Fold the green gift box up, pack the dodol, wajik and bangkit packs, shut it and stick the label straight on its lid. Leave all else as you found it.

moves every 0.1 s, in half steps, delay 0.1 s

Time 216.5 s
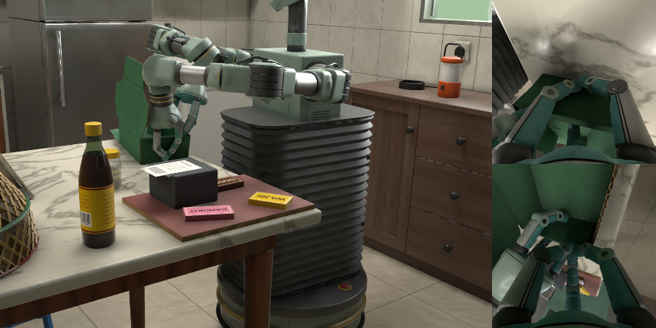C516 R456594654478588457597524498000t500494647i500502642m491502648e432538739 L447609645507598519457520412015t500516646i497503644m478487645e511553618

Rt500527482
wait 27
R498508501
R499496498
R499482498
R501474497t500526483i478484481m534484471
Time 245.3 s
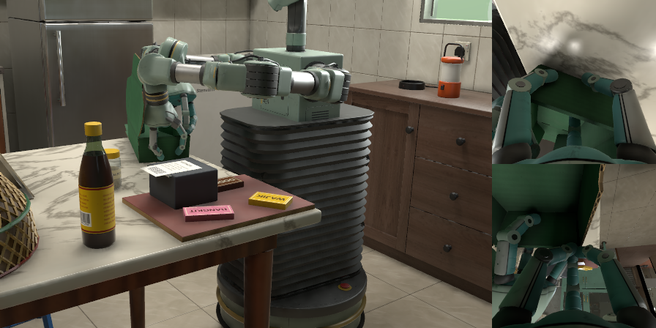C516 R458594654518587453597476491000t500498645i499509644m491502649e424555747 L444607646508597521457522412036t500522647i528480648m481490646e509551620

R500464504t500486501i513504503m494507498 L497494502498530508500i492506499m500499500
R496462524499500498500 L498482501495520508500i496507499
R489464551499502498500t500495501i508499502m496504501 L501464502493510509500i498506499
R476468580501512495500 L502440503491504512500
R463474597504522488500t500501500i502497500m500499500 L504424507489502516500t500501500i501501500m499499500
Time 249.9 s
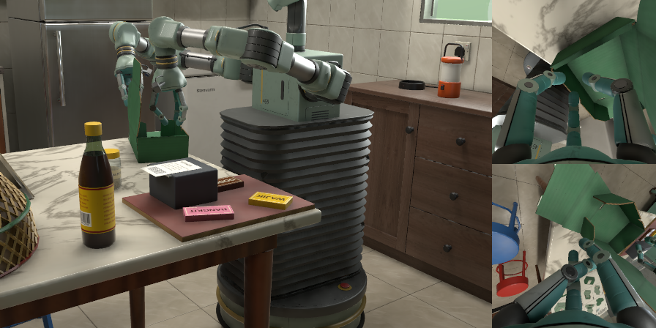C516 R407586725518586453532450420029t500533630i512511654m484508656e423557815 L450587657508599509404510475030t500523647i520488646m480488646e510533625

L510500520499538505500
L510500520499540505500
L510502520499542505500
L510500520499542505500
L511500522499542505500
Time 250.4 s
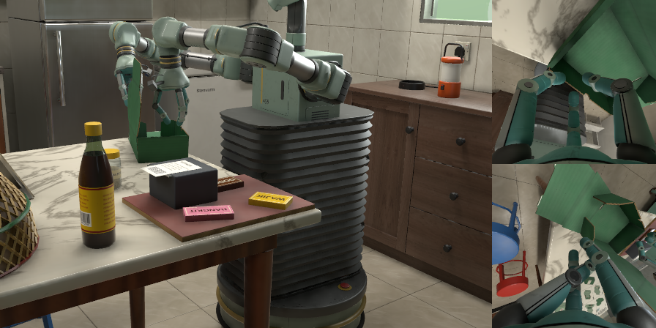C516 R407586725518586453532450420030t500534630i513512655m485508656e423557815 L451587661507600506400507503030t500523647i520488646m480488646e510532625

L511500522499540505500
L511500522499540505500
L510502520499540505500
L510500520499542505500
L511502522498542504500
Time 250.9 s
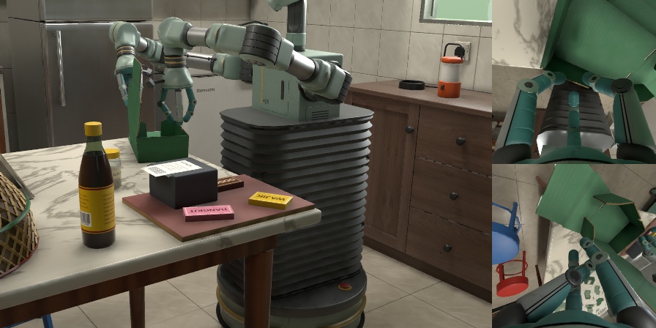C516 R407586725518586453532450420030t500534630i513512655m485508656e423557815 L452588666504600502406503535030t500523647i520488646m480488646e509531626

L511500522498542504500
L511504522499540505500
L510510520500538504500
L508526514500530504500
L508540509499520503500
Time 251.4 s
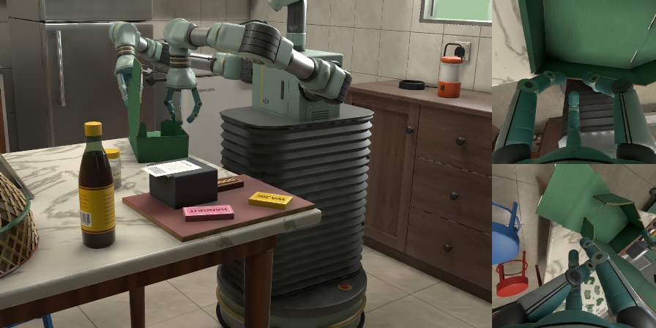C516 R407586725518586453532450420030t500534630i513512655m485508656e423557814 L454589671501600500422501562030t500523647i520488646m480488646e509531627

L505552504
L504552502500504500500t500495500i496502500m504503500e488544491
L502536499
L502518499t500495500i496502500
Lt500495500i496503500m504502500
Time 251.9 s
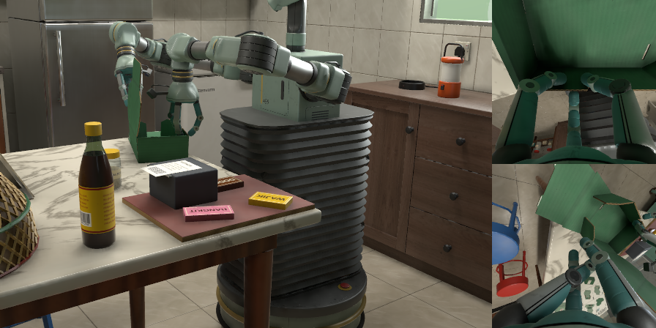C516 R407586725518586453532450420030t500534630i513512655m485508656e423558814 L455600672500600500428500570025t500520647i518490647m482490647e507538625

L503502501t500495500i496503500m504502500
Lt500495500i496503500m504502500
L502502499t500494500i495502500m504503500
Lt500494500i495502500m504503500
L502500499t500494500i495502500m504503500
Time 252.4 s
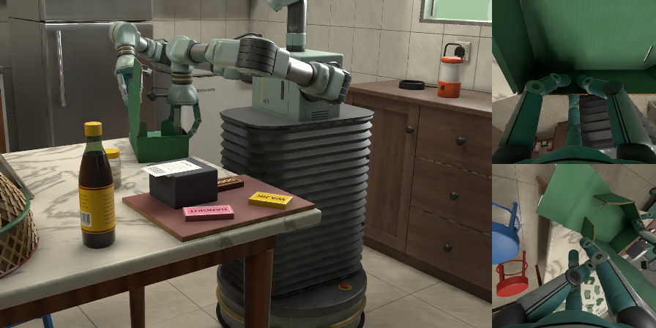C516 R407586725518586453532450420030t500534630i513512655m485508656e423558814 L454601672500600500428500570012t500513647i512493647m488493647e507539625

L503500501t500500499i495503500m505502500
L503502501i495503500m501500500
Li495503499m500500499
L502502499t500491497i492504495m509505495
L502502499t500482492i481510486m521512486
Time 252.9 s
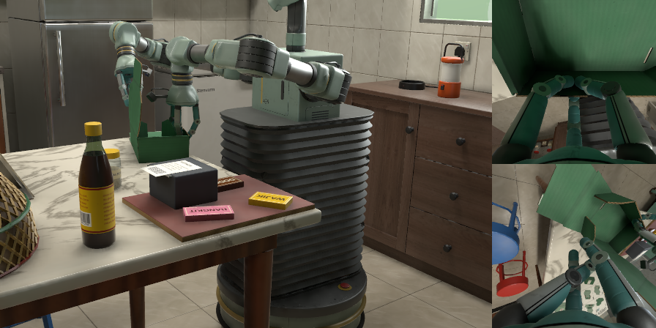C516 R407586725518586453532450420030t500534630i513512655m485508656e423558814 L454601672500600500428500570005t500510646i507496648m490494647e507539625

Lt500480489i479512482m524514483
R502494496501498502500 Lt500483490i479512484
R502492492499494503500 L503500498t500481488i477513481m525515481
R499490487497492507500 L502500499500494500500m526515480
R498488485495490508500 L500500500500488500500t500479486i474515478m528516477
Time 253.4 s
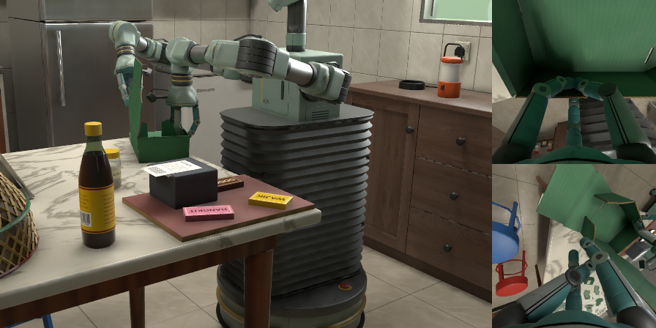C516 R407585725518587453533450420030t500534630i513512655m485508656e423557814 L454602672500600500428500570000t500506646i505497646m491495646e507539625

R496486481496490509500 L498500501500482500500t500477484i473516475m530517475
R498484480496488509500e494486478 L497500502500478500500m530518475
R497486479496488509500 L497500502500476500500
R498486480495488510500 L497500502500474500500t500478485
R497488483496488509500 L498500504500474500500
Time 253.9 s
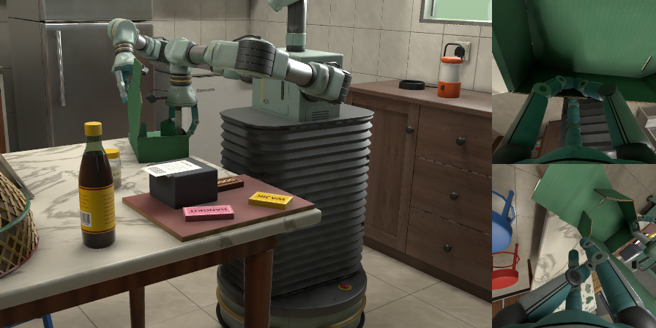C516 R406583721516586452543450425030t500534630i513512655m485508656e422555811 L454602672500600500420500560000t500505645i506497646m492494646e506540625

R497486483495490508500 L498500504501476502500i472515475
R498488485497492507500 L498500504501480502500m528519475
R498490489498494504500 L498502501500484500500
R501494495499496503500 L500506500500490500500
L501510502
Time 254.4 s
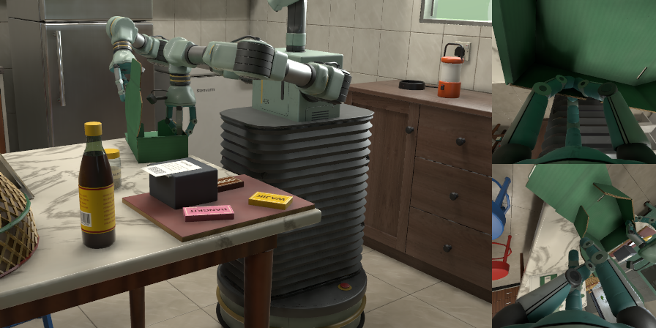C516 R405581717515586451551450430030t500534630i513512655m485508656e421554808 L453602673500600500411500545000t500505645i507498646m493494646e505540626

L503516501
L502518499m527519476
L502518499
Lm527519476
hold
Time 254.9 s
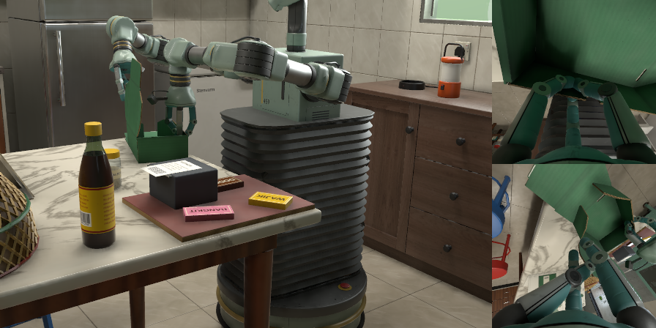C516 R405581717515586451552451430030t500534630i513512655m485508656e421554808 L453602673499600500410500544000t500505645i507498645m494493645e505541626

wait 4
R499498498
hold
hold
hold
R517492490496510505500 L502514499
R533486480493520509500 L502510499
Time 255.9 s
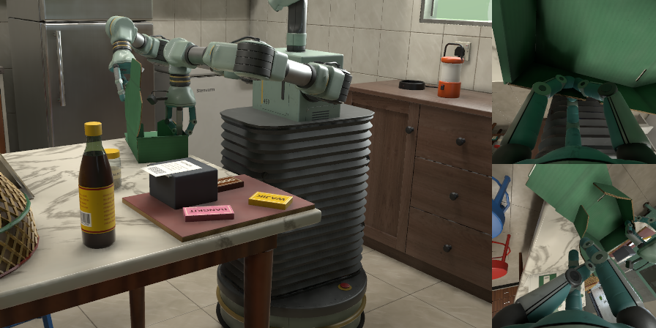C516 R405581717515586451552451430030t500534630i513512655m485508656e421554807 L452602673500600500410500544000t500505645i507498645m494493645e505541626

R550480470491532512500 L502504499
R554478465490536515500 L503500501
R551478460490536515500 L503496501
R539480460489532513500 L503494501
R514486461
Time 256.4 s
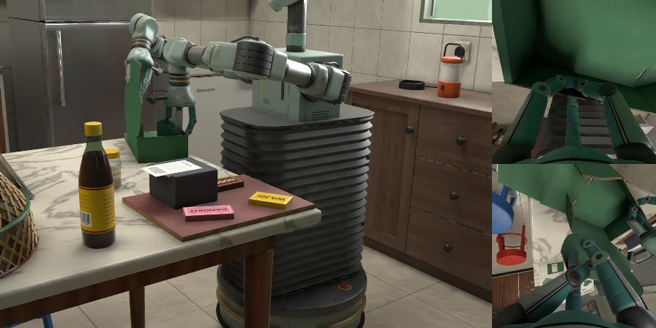C516 R414577710493583444539450422029t500534630i513512655m485508655e421554809 L452602673500600500410500544000t500505645i507498645m494493645e505541626

R491492466497502502500
R478496467500490500500
R474498469500482500500
R477498469500480500500 Lm528518476
R477498469500480500500
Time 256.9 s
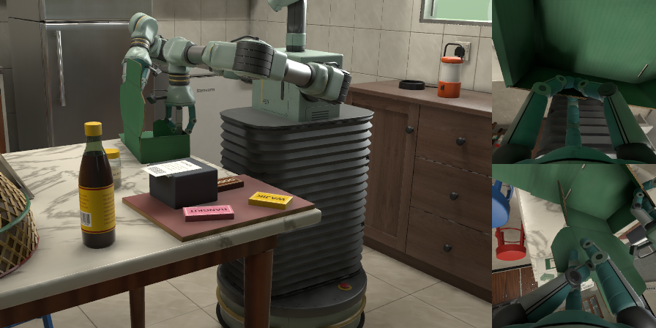C516 R411576702493581442541449424030t500534630i513512655m485508655e420553802 L452602673500600500410500544000t500505645i507498645m493494645e505540626

R480498470500480500500m499500500
R477498469498480501500
R478498471498482501500
R481498472499482503500m498500500
R488498479501488502500
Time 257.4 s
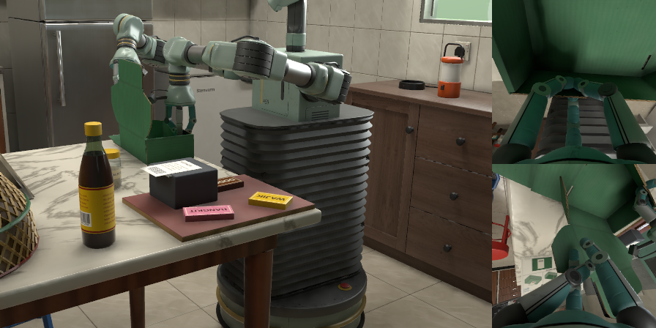C516 R406576696502581441552449432029t500534630i513512655m487508655e418554795 L452602673500600500410500543000t500505645i506497645m493494646e505540626

Rm497500501
Rm497500501
Rm497500501
Rm497500500
hold
hold
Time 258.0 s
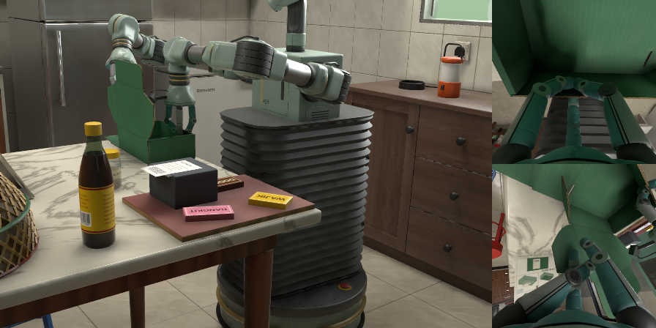C516 R404576694504581442555449434029t500534630i513512655m486508655e418553792 L452602673500600500410500543000t500505645i506497645m492494646e505540626

L504502500500502500500m530517475
R499496498m498499500 L507508500500504500500
R483496487m497500501 L508512502
R464496475 L509514504500504500500
R451498464m496500501
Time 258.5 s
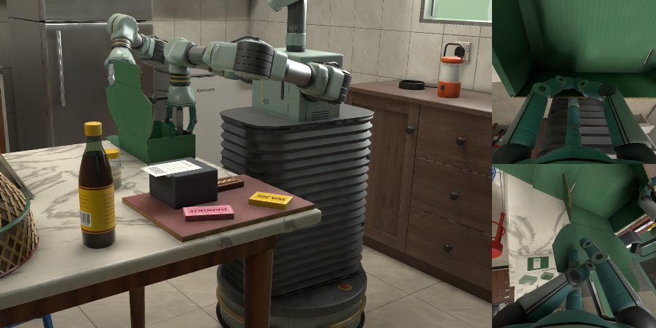C516 R403576693504581442555449434029t500534630i513512655m486508655e418553791 L453602673500600500411500545000t500505645i506497645m492494646e505541626

R452498466 L507514500
R477498488
R504498519 Lm531516475
R524500551m493500502 L505514501
R523508573 Lm529518476
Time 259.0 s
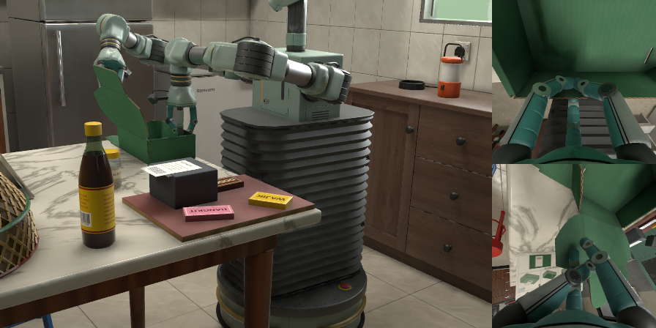C516 R397576690504581442555450434029t500534630i513512655m487508655e418552786 L453602673499600500411499545000t500505645i506497645m492494646e505541626

R501522588501500497500m494499501
R480540591501500495500m496500501
R472570566504498488500m499500500
R480596533509498483500m503501499
R492614495509496480500
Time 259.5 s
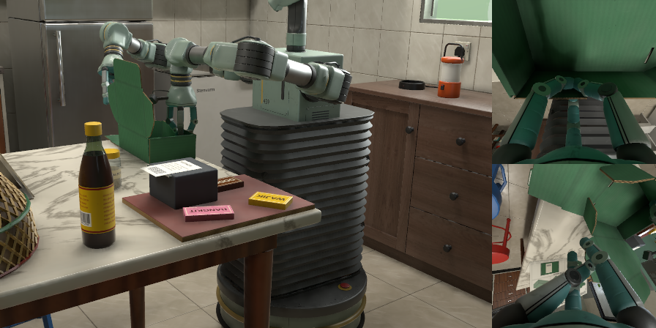C516 R395585708507581442553448433032t500534630i513512655m481508656e419558802 L453602673499600500411499545000t500505645i506497645m492494646e505541626

R503612475509496483500m503501499
R514592457504498488500m501500500
R525566452504500495500
R542538461501502502500
R562518475501502506500e500506500
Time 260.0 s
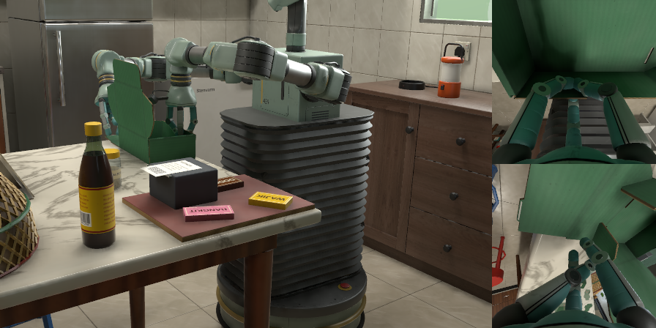C516 R397607701517583447549446431030t500534630i513512655m484508655e418568796 L453602673499600500411499545000t500505645i506497645m492494646e505541626

R572506480502502511500e500498504
R574502472505504513500
R567500455507504515500
R557500443511504514500t500499501
R540498439516502516500
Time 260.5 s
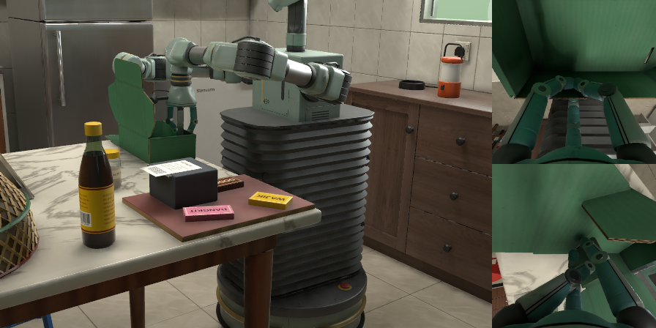C516 R411609694508586449552453429030t500534630i513512655m484508655e417568794 L453602673499600500411499545000t500505645i506497645m492494646e505541626

R525498441522502517500
R511494444522504517500
R503494454520504514500t500500499m499503501
R501496486506502506500
R500500523490498495500m498503501
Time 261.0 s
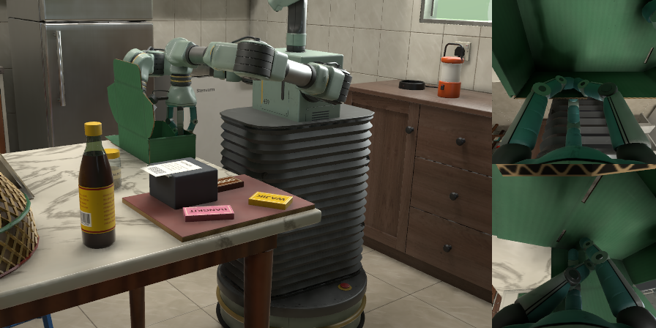C516 R415609682497593463554470421028t500534630i513512655m487506655e417561776 L453602673499600500411499546000t500505645i506497645m492494646e505541626

R490500557476496484500
R480500575473494479500t500501500m499500500
R462496584477496481500m499500500
R449492586487498487500m498500500
R448486589m499500500
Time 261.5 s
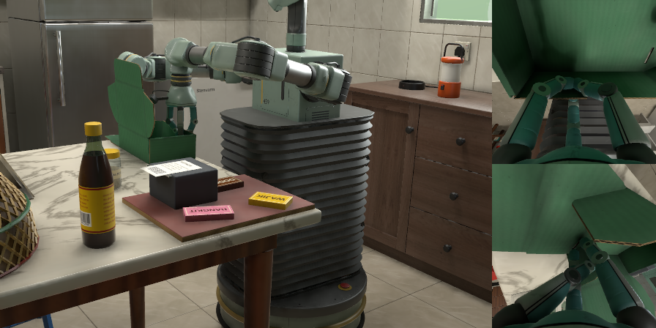C516 R411609696508586449552453429029t500534630i513512655m486508656e417568792 L453602673499600500411499545000t500505645i506497645m492494646e505541626

R459482592503498498500
R494476592511498503500t500499500
R527474589516500504500 L504514500
R562480577519500505500
R580492564515502505500
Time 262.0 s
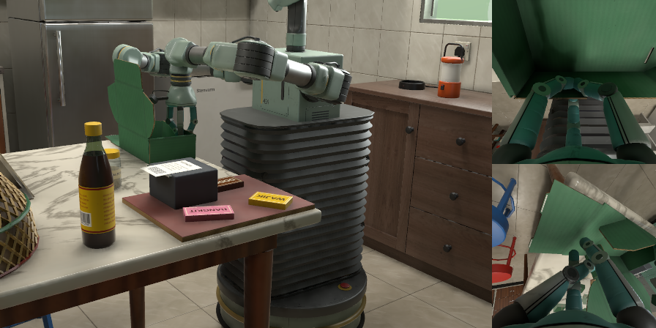C516 R408605716508588453552456427030t500534629i513512655m485508656e421565809 L453602673499600500411499545000t500505645i506497645m492494646e505541626

R593504542510500505500
R595514522508502505500t500501500
R581516487504500502500
R554514458502500499500e485500460
R511508444498498492500e482506450
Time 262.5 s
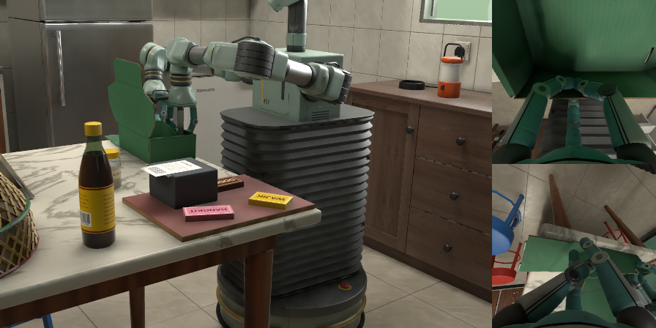C516 R426607722504591459553463424030t500534630i513512655m485508656e423564816 L453602673499600500411499545000t500505645i506497645m492494646e505541626

R477504446495496484500e485512455
R460504445496496477500t500499500e485516451
R463506438495494473500
R478506429500492469500
R495506426507492468500m499500500
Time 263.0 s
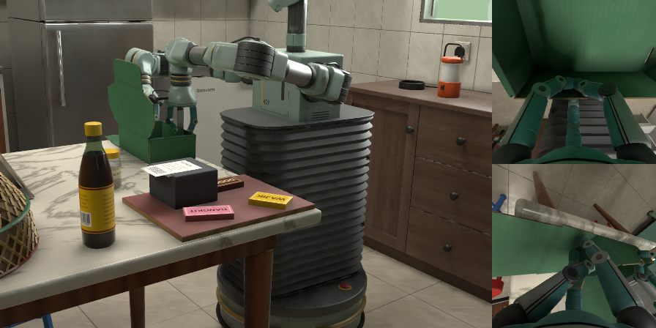C516 R422608709519588457549454426029t500534629i513512655m485508655e419566805 L453602673499600500411499545000t500505645i506497645m492494646e505541626

R514504426519492473500t500498502
R529502431528492481500t500498503
R537496445533492492500
R542494461532494499500t500502499
R544494476530496508500i501503501
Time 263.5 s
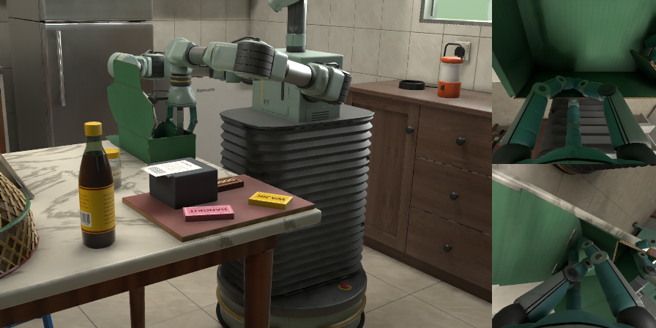C516 R426609695536590474546459422026t500531632i512510655m485508655e417564781 L453602673499600500411499545000t500505645i506497645m492494646e505541626

R544494483527496510500
R532496490519498508500i502503501
hold
Ri498499499
Ri505503501
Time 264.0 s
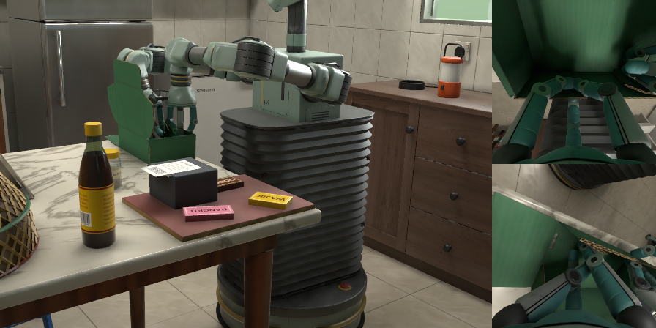C516 R433608693532594489549473417028t500534630i509511655m485508655e418558769 L453602673499600500411499546000t500505645i506497645m492494646e505541626

Ri506503501
Rt500499501i509505501
Ri509505501
Rt500500499i509504501
Rt500501499i509504500
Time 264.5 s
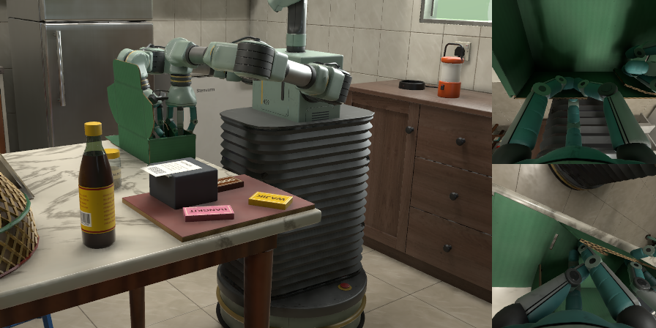C516 R433609693533594489549473417027t500533631i509511655m485508655e418558769 L453602673499600500411499545000t500505645i506497645m492494646e505541626

R497496502496500500500
R484486508486502499500i510504500
R469472514477504500500i509504500
R461454524471504501500
R464440529472504503500i505502500
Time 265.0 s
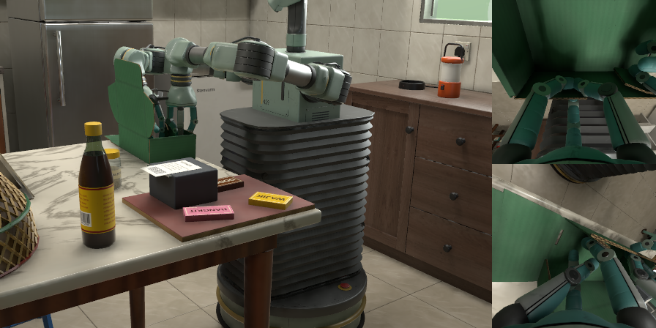C516 R429606694532592480548465419032t500534630i515514654m485508655e417559774 L453602673499600500411499546000t500505645i506497645m492494646e505541626

R474426530479504503500i504501501
R485418533485498507500
R494418536488488512500i500500501
R501432541487480517500i496498501
R505454544486474523500i495498500
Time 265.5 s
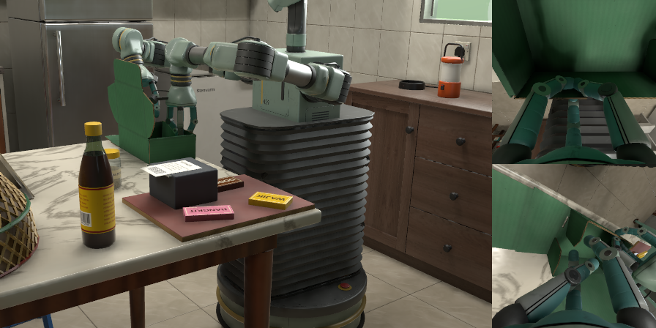C516 R424590701528590467552456427035t500534630i519515655m485508655e417554787 L453602673499600500411499546000t500505645i506497645m492494646e505541626

R505472544482472525500i495498500
R505484544483470526500i495498500
R504486542483470526500
R506488541485468525500i498499500
R505488539482468525500
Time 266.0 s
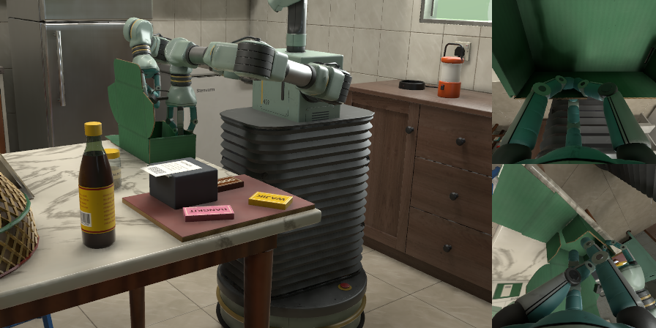C516 R424584711519590460575461446031t500534630i513513656m485508655e419552800 L453602673499600500411499546000t500505645i506497645m492494646e505541626

R502490538482470525500
R500490535482470525500
R497492530485470525500
R495492526485470525500
R493494523483470526500
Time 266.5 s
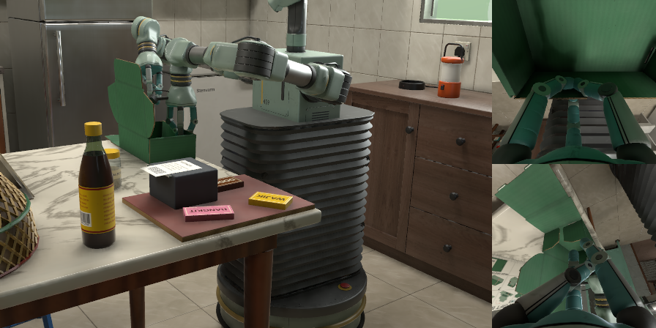C516 R424582719512587452591472471030t500534630i513512655m485508655e422553812 L453602673499600500411499545000t500505645i506497645m492494646e505541626

R491494520483470526500
R491496517483470526500
R489496516482470525500
R489498516482470525500
R488498514482470525500
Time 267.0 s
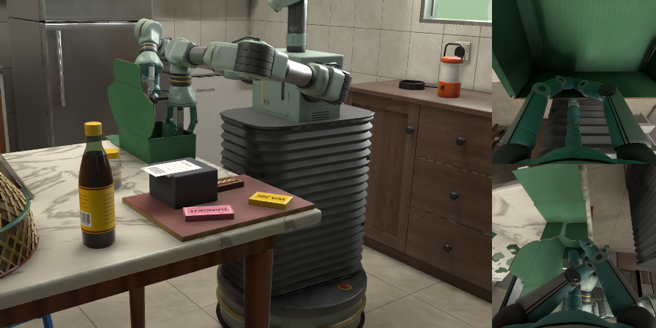C516 R421581723507581442599489497030t500534630i513512655m485508655e426556821 L453602673499600500411499546000t500505645i506497645m492494646e505541626

R487498513483470526500
R486498511483470526500
R487498513483470526500
R487498513483470526500
R487498513482470525500
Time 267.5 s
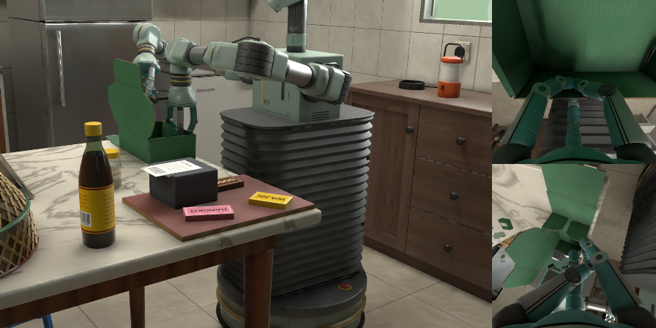C516 R418581726506574433597510520030t500534630i513512655m485508655e429560829 L453602673499600500411499546000t500505645i506497645m492494646e505541626

R486498511482470525500
R486498511482470525500
R487496513485472525500
R490498511487474522500
R492498507490480518500
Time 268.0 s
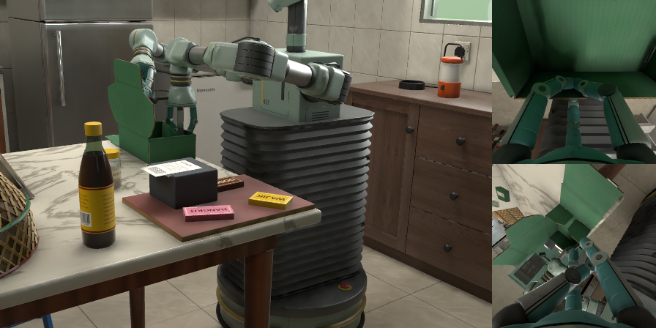C516 R414581729509567426586532539030t500534630i513512655m485508655e433564834 L453602673499600500411499546000t500505645i506497645m492494646e505541626

hold
hold
hold
R502498499t500499501
Rt500488509i508504501m493504501
Rt500458524i520509502m476514502
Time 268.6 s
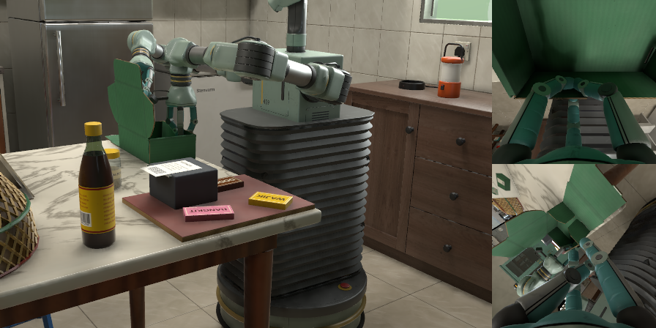C516 R414581729510564424581539543030t500534630i513513655m485508655e434565835 L453602673499600500411499546000t500505645i506497645m492494646e505541626

Rt500427526i546522497m457525497
Rt500405511i545522494m452528491
Rt500422495i540520489m465521490
Rt500455491i523512491 Lt500479485i473515476
Rt500478491m491506495 Lt500480485i474514476
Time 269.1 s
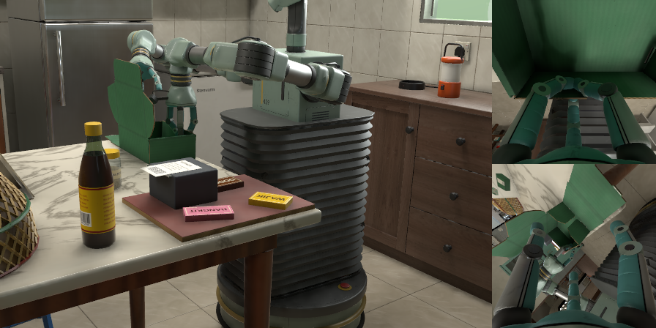C516 R414581729510564424581539543128t500431653i562536651m435537650e434565835 L453602673499600500411499546000t500505645i506497645m492494646e505541626

hold
R502498499t500499498i499499499m500500499 L504512500
R500510500t500511499i491494499m509495499 L502502499501500497500i473514477
R500524500t500514500i490494500m510494500 L501490497503500493500t500479486
R500540500t500512500i491495500m510494500 L494478494508500486500
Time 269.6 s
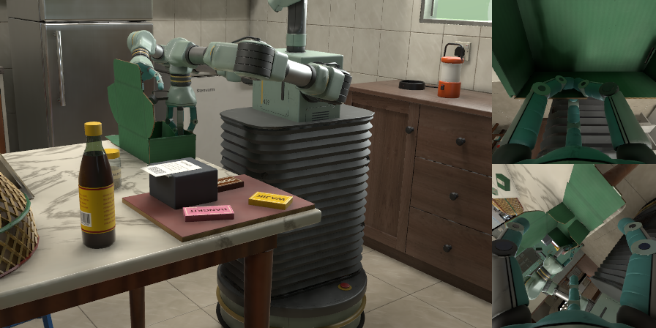C516 R413582729510564424581539543133t500426647i564537647m435537647e434565836 L453602673500600500411500545000t500506644i506497645m492495646e505541626

R500548500t500507500i496498500m504498500 L490466492512500481500
R500550500t500504500i496498500m504498500e503510505 L487460489514500477500t500478486i473515476
R500546500t500503500i496498500m504498500 L484460489516502476500
R502540499t500498500 L483462487518502475500
R502536496t500500499 L483466487516500476500
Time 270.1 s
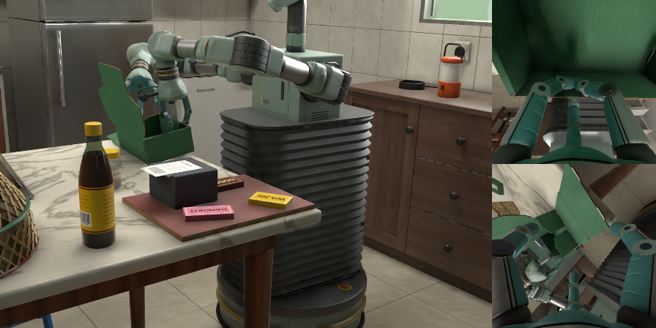C516 R413593729510564424581539543113t500436647i556533647m444533647e435567837 L450595671516598510412510546000t500506645i506497645m492495646e503538629

R503524482t500498500i498499500m502499500 L488476491511500484500
R503510466t500507501i490494501m510494501 L495486496
R504498456t500501500i498499500m502499500 L502496499501500497500
R503492454t500508500i492495500m509495500
R500484465t500498499i505503499m495502499
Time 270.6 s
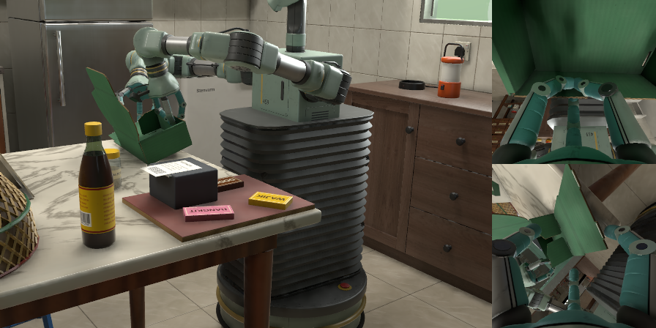C516 R413597723510564424581538543103t500438647i550529647m450529647e433569834 L448592670526595517413516547000t500506645i506498645m492495646e499536634

R498476478
R498476489503500501500 L509506504495500508500
R501484495t500499500i503502500m497502500 L514514508492500514500
R504490495504500500500 L520524509488500519500
R504494495504500500500 L520526509487500522500
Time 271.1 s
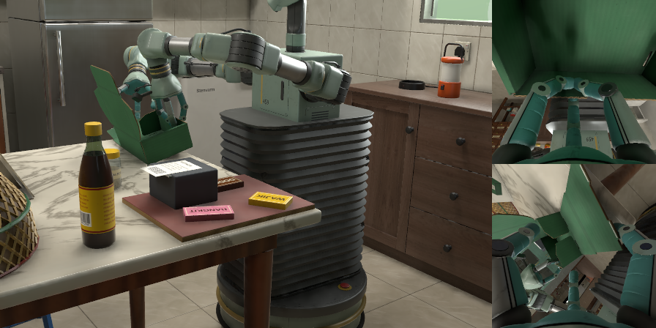C516 R412594719510565425581538544111t500437647i555532647m446531647e429568829 L449594671521597513412513546000t500506645i506497645m492494646e500536633

R506492494 L520528509486500523500
R507492496504500502500i499499500 L518528510487500522500
R510492497504500502500 L517528509488500519500m529519475
R510494497505500501500 L514526508489500516500
R509494495i499499500 L510524505491500512500
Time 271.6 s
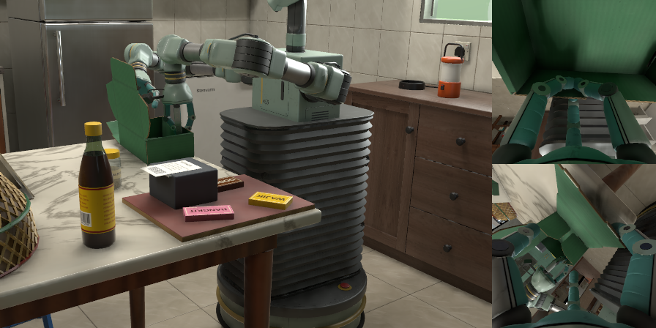C516 R413593719510568427581537545111t500437647i556532647m445532647e428567827 L453600673505600503411503545000t500506645i506498645m492494646e504539627

R510492494504500500500t500503500m503498500 L508522505493500509500
R513472487507500500500t500504500i499500500m504498500 L507516500m529518475
R521450476511500503500t500504500i499500500m504498500
R527432460513500502500t500503500i499500500m504498500 L503514498502502499500
R535426446513500502500m504498500
